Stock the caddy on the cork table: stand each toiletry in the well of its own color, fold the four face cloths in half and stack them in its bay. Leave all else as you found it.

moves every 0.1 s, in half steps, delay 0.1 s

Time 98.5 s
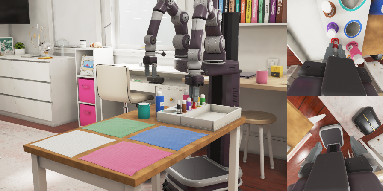C511 R508582812500600500461500592094e534465833 L561600698500600501445499584018e575479723

L502516501
L502510501
hold
hold
hold
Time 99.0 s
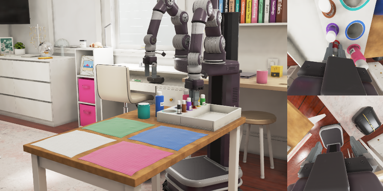C511 R508582812500600500461500592094e534465833 L561604698500600501445499584018e574482721

L500498503500500500511
hold
hold
hold
hold
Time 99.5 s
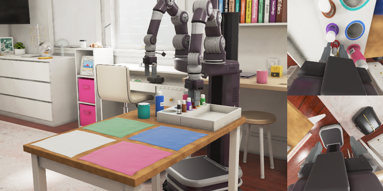C511 R508582812500600500461500592094e534465833 L561604698500600501445499584029e574482721

hold
L502490501
L502482501
L500466503
L502454504500500500532
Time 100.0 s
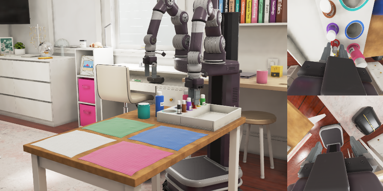C511 R508582812500600500461500592094e534465833 L561601698500600501445499584029e575480723

L502436504
L500424503
L490418503
L477422505
L451444510500500500500
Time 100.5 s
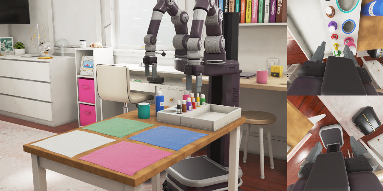C511 R508582812500600500461500592094e534465833 L558583698500600500445500584061e579468733

L429472513
L414490515
L411496515500500500500
L411498515
L411500515
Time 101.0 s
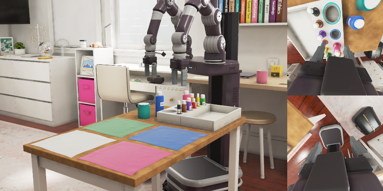C511 R508582812499600500461500592094e534465833 L537579701501600500445501584061e569470736

L415500516
L419502514
L436508511
L453516508
L471518506
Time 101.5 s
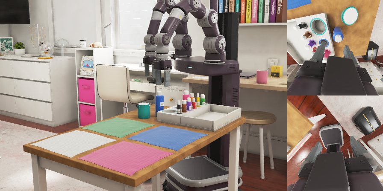C511 R508582812499600500461500592094e534465833 L519581704501600500445501584061e558476736

L488516504
L497508500499500502500
hold
hold
hold
L500502503
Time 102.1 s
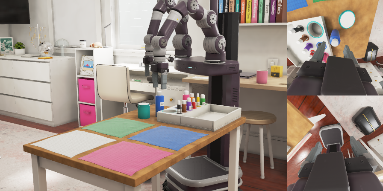C511 R508582812500600500461500592094e534465833 L517583704500600500445501584061e557477736

L500506503
L502514501
L502522501
L502530501
L502534501
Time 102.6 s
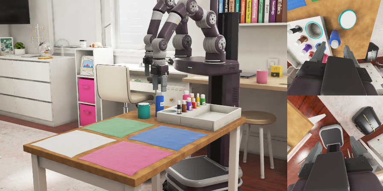C511 R508582812500600500461500592094e534465833 L517587704500600500445501584061e555479735

L502538501
L503538502
L502532501
L502526501
L502518501
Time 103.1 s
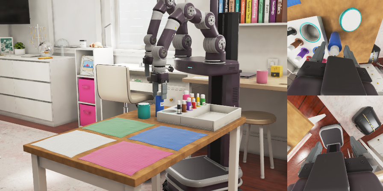C511 R508582812500600500461500592094e534465833 L517598704501600500445501584061e552486732

L502510501
hold
hold
L500498503502500501496
hold
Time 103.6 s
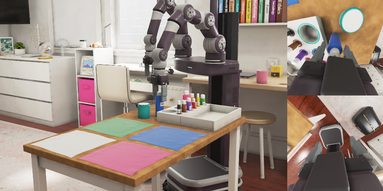C511 R508582812500600500461500592094e534465833 L517599704500600500445500584059e551487731

L502498501500500500496
L502498501500500500496
L502498501500500500496
L502498501499500502496
L502498501499500502496
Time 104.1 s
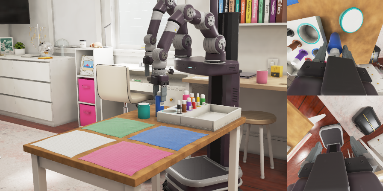C511 R508582812500600500461500592094e534465833 L517599704500600500445500584049e552487731

L500498503500500500496
L500498503500500500496
L502498501500500500496
L502498501
L502498501500500500496
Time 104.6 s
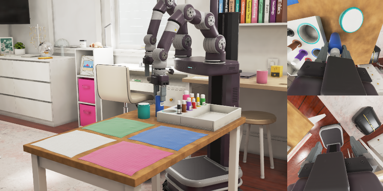C511 R508582812500600500461500592094e534465833 L517599704500600500445500584043e552487731

hold
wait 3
L500490503
L500482503
L500466500
L502454501
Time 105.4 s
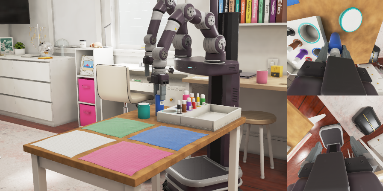C511 R508582812500600500461500592094e534465833 L517596704500600500445500584043e553485732

L502434501
L506424502
L521424498
L542432496
L565456492
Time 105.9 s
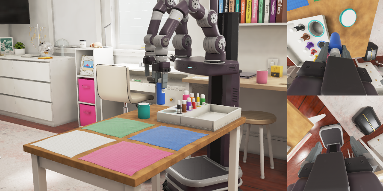C511 R508582812500600500461500592094e534465833 L520581704499600500445500584043e558476736

L580480491
L583500490500500497500
L576512490
L556524493
L534532497
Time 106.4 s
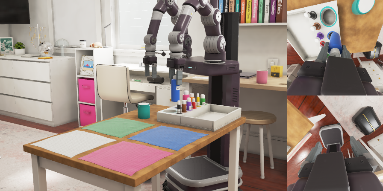C511 R508582812500600500461500592094e534465833 L540579701500600500445500584043e570470736

L517530500
L506518502
L503506502
L500500503
hold
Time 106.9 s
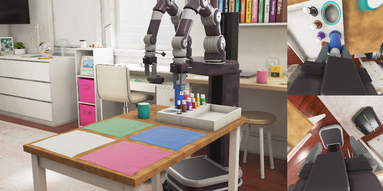C511 R508582812500600500461500592094e534465833 L542584701500600500445500584043e570472734

hold
L502500501
L502502501
L502506501
L502508501
L500510503
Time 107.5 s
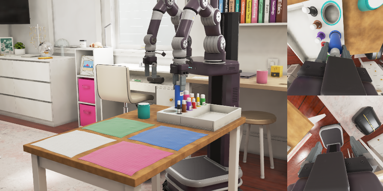C511 R508582812500600500461500592094e534465833 L542586701500600500445500584043e569473733

L500510503
L500510503
L502512501
L503518502
L503524502
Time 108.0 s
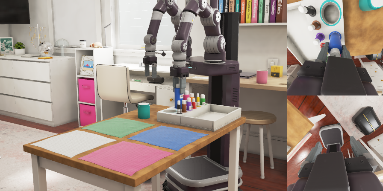C511 R508582812500600500461500592094e534465833 L542590701500600500445500584043e567475731

L500524503
L500522503
L500516503
L502508501
hold
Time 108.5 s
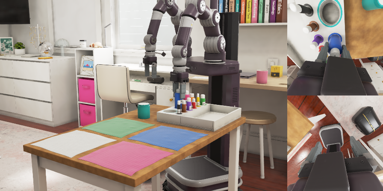C511 R508582812500600500461500592094e534465833 L542596701501600500445500584043e566479729

L502498501
hold
hold
L500498503499500502512
hold
hold
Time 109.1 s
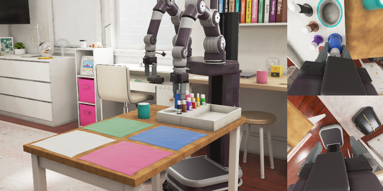C511 R508582812500600500461500592094e534465833 L542596701500600500445500584055e566479729

hold
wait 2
L502490501
L502480501
L500466503
L500452503500500500527
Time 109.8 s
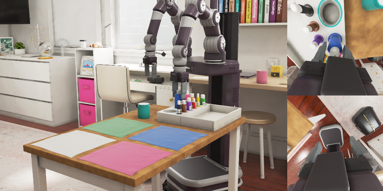C511 R508582812500600500461500592094e534465833 L542595701500600500445500584055e566478729

L500434503
L497422500
L482432502501504498500
L459454503501508498500
L443478501500518500500
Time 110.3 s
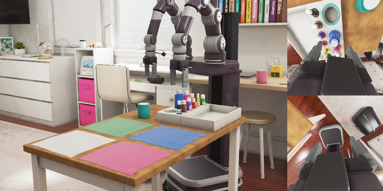C511 R508582812500600500461500592094e534465833 L541579701500600499446500584082e571469736

L433492501500526500500
L424498500500530500500
L416500501500530500500
L413500502499530502500
L413500502499528502500
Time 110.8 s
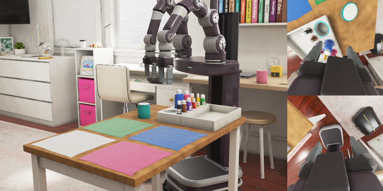C511 R508582812499600500461500592094e534465833 L522576701501600500466500594082e561473736

L416498501500528503500
L421502500500528503500
L434516500499524502500
L448534500499518502500
L468558500
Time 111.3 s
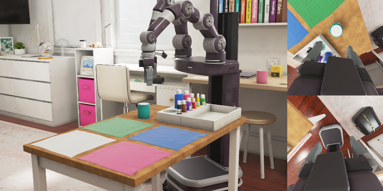C511 R508582812499600500461500592094e534465833 L500579701501600500491500600082e547485734

L487574501
L499572502
L502556501
L502536501
L502522501
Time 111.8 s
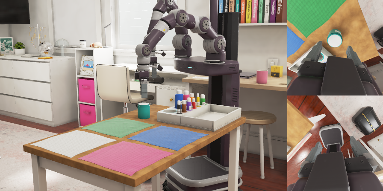C511 R508582812500600500461500592094e534465833 L497594701500600500494500600082e543494732

L502510501
L502502501
hold
hold
L502502501
L502506501
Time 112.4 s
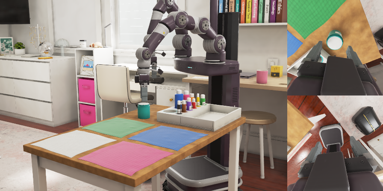C511 R508582812500600500461500592094e534465833 L497597701500600500494500600082e542496731

L502514501
L502520501500502500500
L502526501
L500530500
L500530500
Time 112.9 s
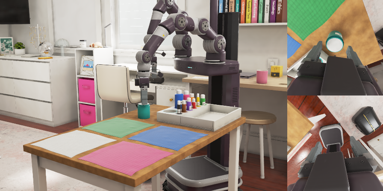C511 R508582812500600500461500592094e534465833 L497603701500600500495500600082e541501730

L502526501
L502516501500500500500
L502508501
hold
hold
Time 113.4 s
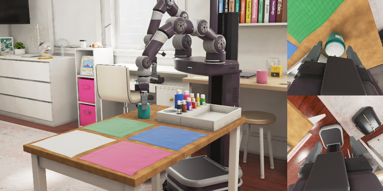C511 R508582812500600500461500592094e534465833 L497608700500600500495500600082e540504729

L502498501500500500496
hold
L502498501500500500496
hold
L500498503500500500496
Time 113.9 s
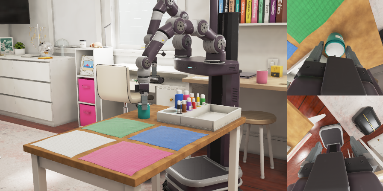C511 R508582812500600500461500592094e534465833 L497608700500600500495500600074e540504729

hold
L502498501500500500496
hold
L502498501499500502496
hold
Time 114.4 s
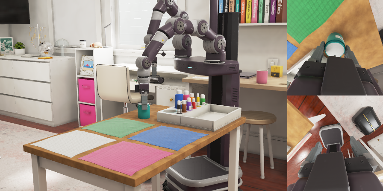C511 R508582812500600500461500592094e534465833 L497608700500600500495500600063e540504729

L500498503500500500496
hold
hold
hold
L502490501
L502480501
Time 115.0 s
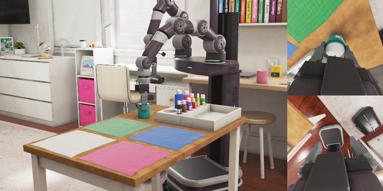C511 R508582812500600500461500592094e534465833 L497608700500600500495500600063e540504729

L502464501
L502452501
L502432501
L506420499
L524422490
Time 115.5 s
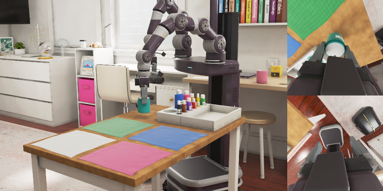C511 R508582812500600500461500592094e534465833 L497596700500600500495500600063e543494731

L545436478
L563462466
L575484460
L582496457
L582498457
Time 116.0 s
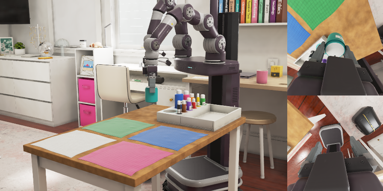C511 R508582812500600500461500592094e534465833 L511586693499600500495500600063e554485728

L581504459
L571512462
L554526472
L532534483
L516530494
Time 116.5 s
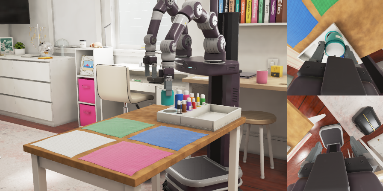C511 R508582812500600500461500592094e534465833 L528590683500600501495499600063e561485722

L506520499
hold
hold
hold
hold
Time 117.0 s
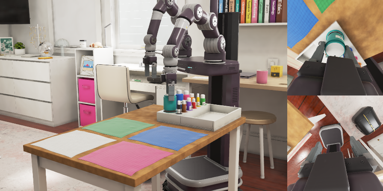C511 R508582812500600500461500592094e534465833 L529594682500600500495500600063e560487721

L500500503
L502504501
L502508501
L502510501
L500510503
L500510503
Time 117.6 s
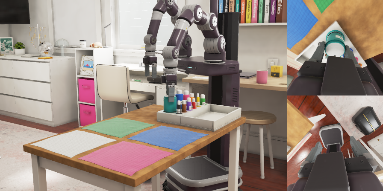C511 R508582812500600500461500592094e534465833 L529596682500600500495500600063e560489720

L500510503
L502512501
L502518501
L500524503
L500526503
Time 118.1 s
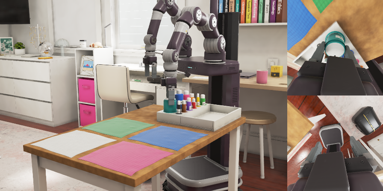C511 R508582812500600500461500592094e534465833 L529600682500600500495500600063e559492719

L500522503
L502516501
L502508501
hold
hold
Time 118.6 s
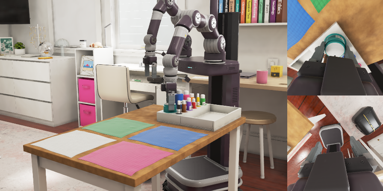C511 R508582812500600500461500592094e534465833 L529605682500600500495500600063e558495718

hold
hold
L500498503500500500511
hold
hold
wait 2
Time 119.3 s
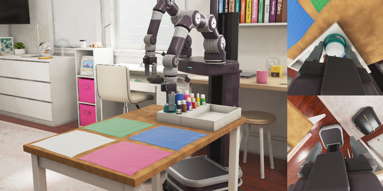C511 R508582812500600500461500592094e534465833 L529606683500600500495500600074e558495718

hold
R499498502500498500460 L502490501
R499498502500496500460 L502480501
R496498499500494500474 L500464503
R494498498500492500500 L500450503
R491498496500490500500 L500432503
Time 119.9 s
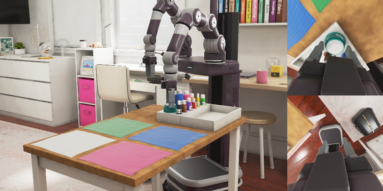C511 R507582811500600500457500590050e534465833 L529599682500600500495500600074e559490719

R489496495500486500500 L502422501
R483496490500480500500 L500422503
R475494487498476499500 L499434504
R468494482498474499500 L497448508
R464494482500472500500 L495462511
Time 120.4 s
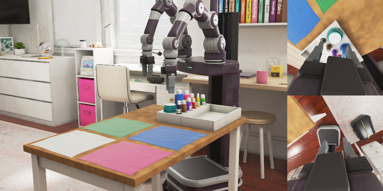C511 R502581808500600500441500581050e531466831 L529582683500600500495500600074e563480725

R462494481499470502500 L490472517
R465492480499470502500 L488478521500500500496
R472494485500470500500 L488484521500504500500
R478494489500470500500 L490490517500510500496
R484496491499470502500 L492492514500514500500
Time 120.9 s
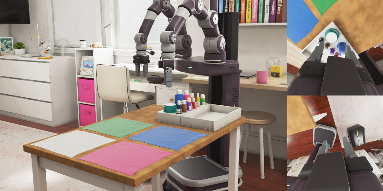C511 R493580803501600501421500562050e527469829 L526577687500600500498500600066e563477728

R486496492499472502500 L492494514500514500496
R486496492500472500500 L488496521500516500500
R484496491498472499500 L482498529500520500496
R481496492497474500500 L473498542500524500500
R480496491499476502500 L466498555500526500496
